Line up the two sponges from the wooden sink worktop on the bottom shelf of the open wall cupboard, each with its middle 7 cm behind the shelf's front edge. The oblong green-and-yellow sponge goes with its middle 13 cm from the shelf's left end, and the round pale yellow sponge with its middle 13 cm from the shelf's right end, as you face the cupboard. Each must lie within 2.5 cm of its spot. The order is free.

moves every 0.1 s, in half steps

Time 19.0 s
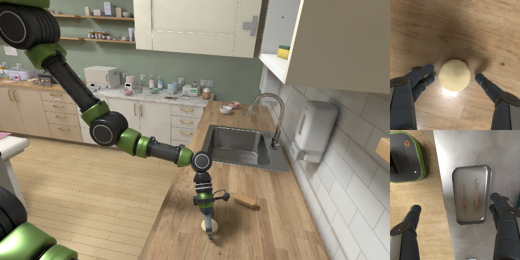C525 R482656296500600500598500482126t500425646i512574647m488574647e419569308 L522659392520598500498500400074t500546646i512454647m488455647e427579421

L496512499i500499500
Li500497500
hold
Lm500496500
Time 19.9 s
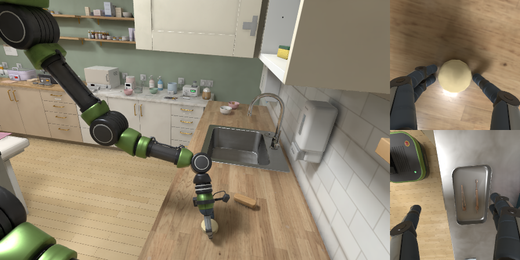C525 R482656296500600500598500482126t500425646i512574647m488574647e419569308 L522660393521598501499501400064t500540646i512461647m488457647e428579421

Lt500498499i500502500m500505500
Lt500497500i500502500m500506500
Lt500498500i500503500m500506500
hold
L496500499
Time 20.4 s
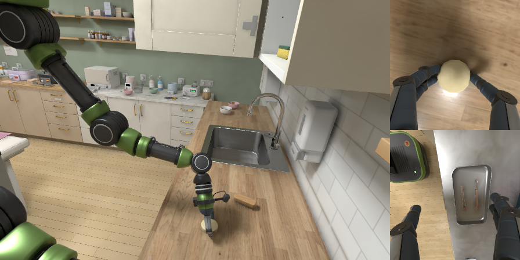C525 R482656296500600500598500482126t500425646i512574647m488574647e419569308 L522660393521598501498501400057t500536645i512465647m488459646e428579421

L496490499t500498500m500507500
L497472499
L497446499t500497500i500503500m500505500
L498424501m500504500
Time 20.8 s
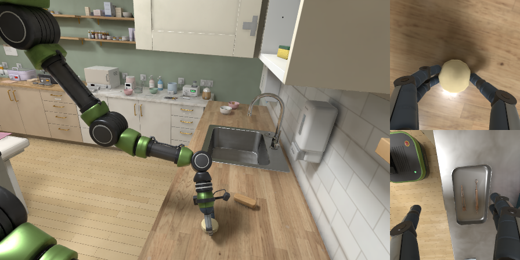C525 R482656296500600500598500482126t500425646i512574647m488574647e419569308 L522657392521598500498500400052t500535645i512466647m488465647e427580421

L496414501t500497500i500503500
L497416503t500497500i500503500m500504500
L496438501i500503499
hold
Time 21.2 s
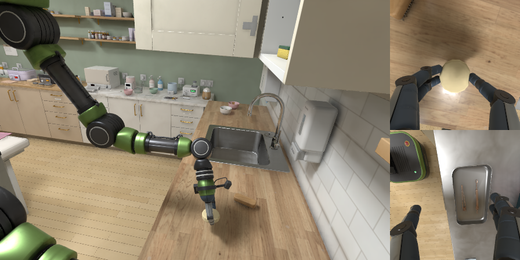C525 R482656296500600500598500482126t500425646i512574647m488574647e419569308 L522644393521598500498500400048t500533646i512468647m488467647e424582422

hold
Li500501500
Lm500501500
Lt500499500
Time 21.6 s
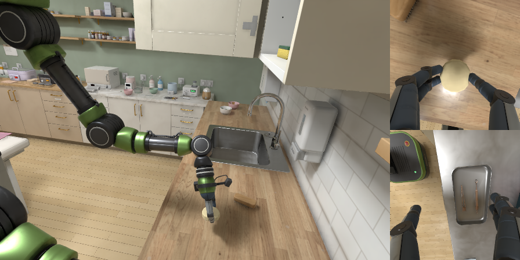C525 R482656296500600500598500482126t500425646i512574647m488574647e419569308 L522643393521598500498500400048t500533646i512469646m488467647e424582422

L498494501
L499472498501502496500
L501442496501502491500
L501408491504502486500i500501500
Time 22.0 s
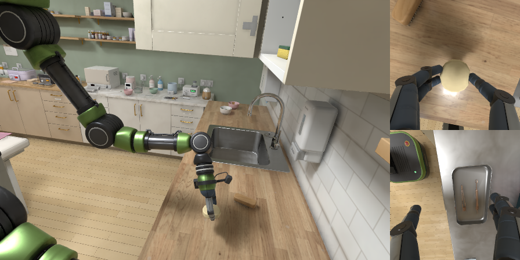C525 R482656296500600500598500482126t500425646i512574647m488574647e419569308 L522638392523597500498500400048t500533646i512469646m488467647e423582422

L501382489504500482500
L499366485504500480500
L499358484505500477500
L501354483504500475500
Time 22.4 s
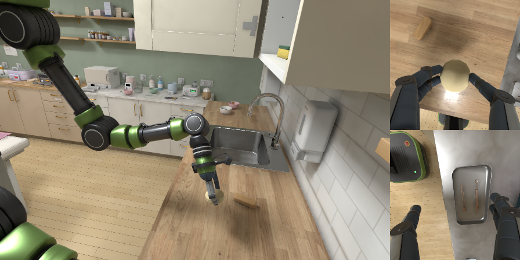C525 R482656296500600500598500482126t500425646i512574647m488574647e419569308 L523618390534594502498503400048t500533646i512469647m488467647e420584421

L501352483504500475500
L499352484504498473500
L497352484502498474500
L495352485501496472500
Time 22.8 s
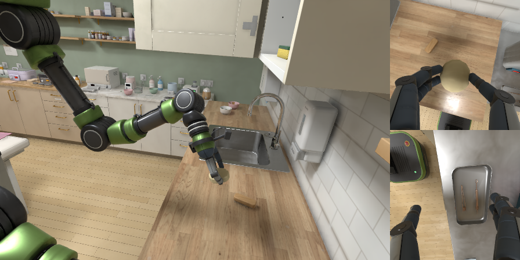C525 R482656296500600500598500482126t500425646i512574647m488574647e419569308 L523598388545589504499505400048t500533646i512469647m488467647e421584419

L493352485501496472500
L491352486501494472500
L492352488499494471500
L494352487496494470500
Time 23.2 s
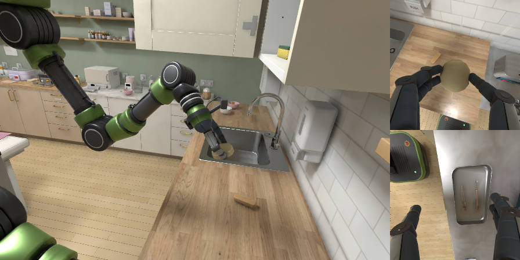C525 R482656296500600500598500482126t500425646i512574647m488574647e419569308 L523574386558581506502505400048t500533646i512469647m488467647e424582416

L494354487496494470500
L494354487494494470500
L494352489495494472500
L492352490494496475500
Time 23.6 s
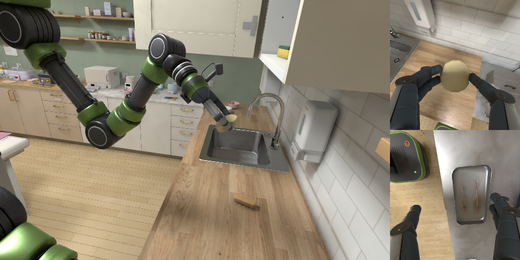C525 R482656296500600500598500482126t500425646i512574647m488574647e419569308 L522549383571570506506501400048t500533646i512469647m488467647e429578413

L492352488494496477500
L492352490494498481500
L494352489495498485500
L501352489495500491500
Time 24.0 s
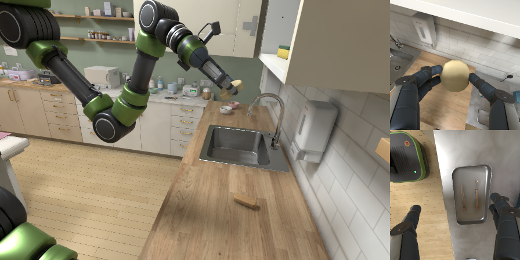C525 R482656296500600500598500482126t500425646i512574647m488574647e419569308 L522525381578563504508498400048t500533646i512469647m488467647e438569409

L510354486
L534362482497500505500
L560378478498502513500
L592406473499502523500
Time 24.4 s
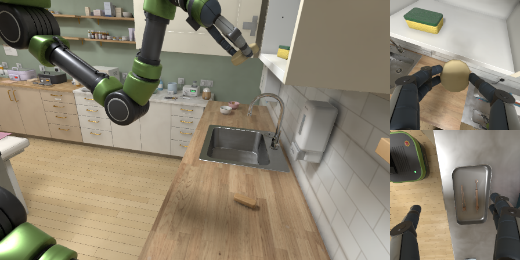C525 R482656296500600500598500482126t500425646i512574647m488574647e419569308 L528505378576565503507496400048t500533646i512469647m488467647e451551404

L614438470501502529500
L631470469501500534500
L635494469501500534500
L622516474501500529500
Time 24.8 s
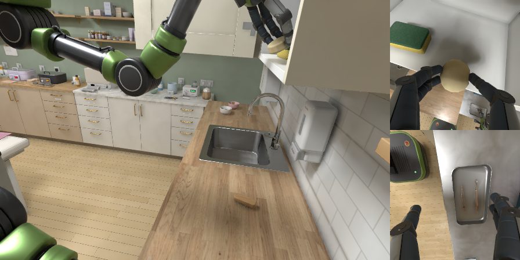C525 R482656296500600500598500482126t500425646i512574647m488574647e419569308 L548500373563578504508499400048t500533646i512469647m488467647e461528403

L601530481500500525500
L570540487500500519500
L544538494498500513500
L522530497
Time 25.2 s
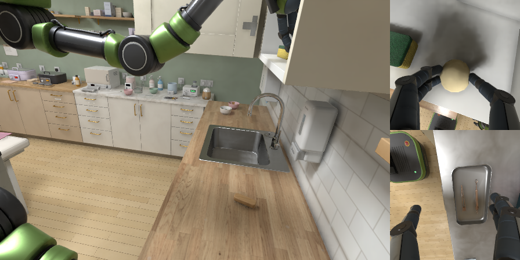C525 R482656296500600500598500482126t500425646i512574647m488574647e419570308 L559505371554584504508500400048t500533646i512469647m488467647e464515403

hold
hold
hold
hold
L498502501501500502500
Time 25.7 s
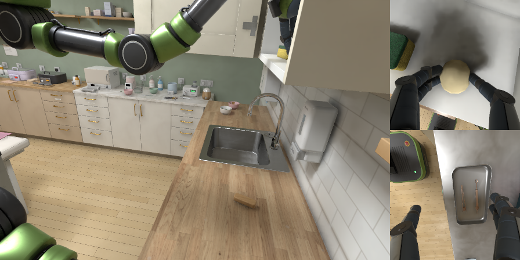C525 R482656296500600500598500482126t500425646i512574647m488574647e419570308 L561507371553584504508499400048t500533646i512469647m488467647e464514404

Lt500499500i500501500m500501500
Lt500503500i500497500m500497500
Lt500511500i500489500m500490500
Lt500515500i500484500m500485500
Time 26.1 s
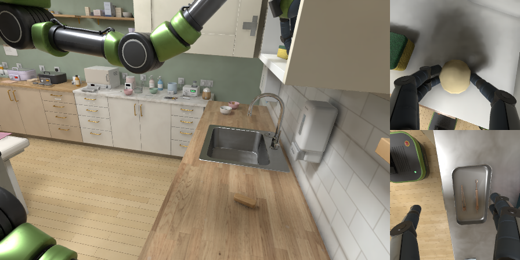C525 R482656296500600500598500482126t500425646i512574647m488574647e419570308 L561507370553585504508500400055t500537646i512465647m488466646e464513404

Lt500513499m500485500
Lt500507500m500486500
Lm500489500
Lm500492500
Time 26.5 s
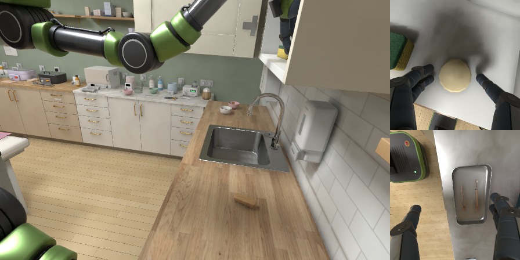C525 R482656296500600500598500482126t500425646i512574647m488574647e419570308 L561507370553585504508500400081t500550646i512452647m488451646e464513404

L495498504499500498500
L485490501501500496500
L473480501501500491500m500498500
L452468501501500485500m500502500
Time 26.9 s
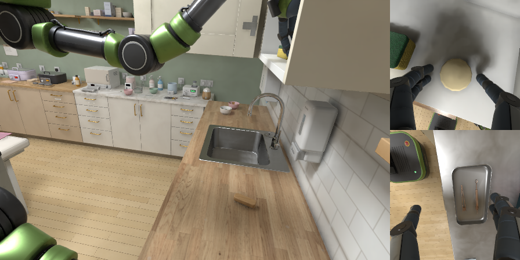C525 R482656296500600500598500482126t500425646i512574647m488574647e419570308 L560506371554584504508500400083t500550646i512452647m488447647e464515403

L430462506500500481500m500504500
L405466517498500475500m500505500
L387472529497500473500
L375488536499500471500
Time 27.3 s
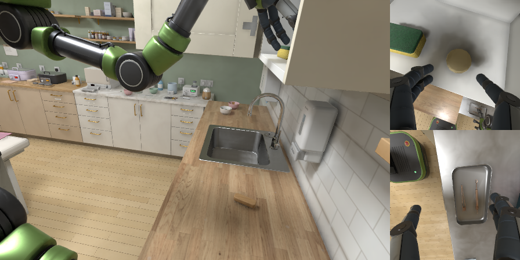C525 R482656296500600500598500482126t500425646i512574647m488574647e419570308 L548501372564577504507499400081t500550646i512452647m488451646e461527402

L372506539498500469500
L381530536499500471500
L396548531500500475500
L422558524501498483500
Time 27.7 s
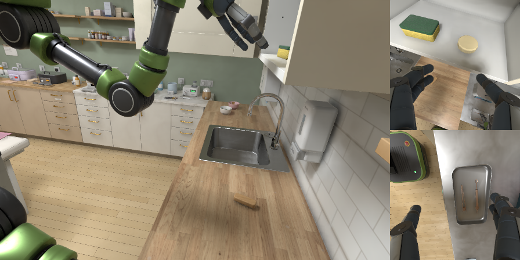C525 R482656296500600500598500482126t500425646i512574647m488574647e419570308 L530503378576565503507497400081t500550646i512452647m488451646e453546404

L447558518501498489500
L470542510
L485524505
hold
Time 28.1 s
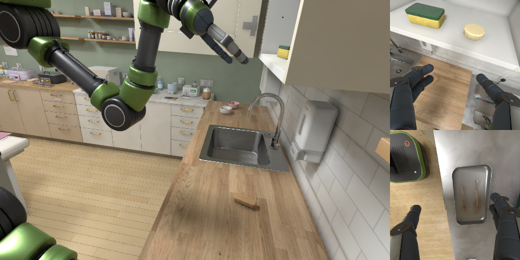C525 R482656296500600500598500482126t500425646i512574647m488574647e419569308 L523511380579562504507496400081t500550646i512452647m488451646e447557405

L496502501
hold
hold
hold
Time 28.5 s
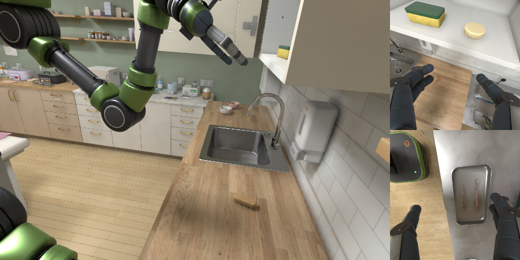C525 R482656296500600500598500482126t500425646i512574647m488574647e419569308 L523511380579562504507496400081t500550646i512452647m488451646e447557405

hold
hold
L497500503
hold
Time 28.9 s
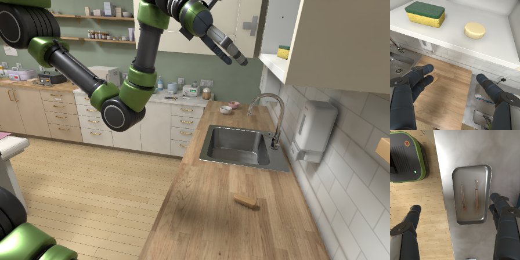C525 R482656296500600500598500482126t500425646i512574647m488574647e419569308 L523511380578562504508497400081t500550646i512452647m488451646e447557405

hold
hold
L496498501
done
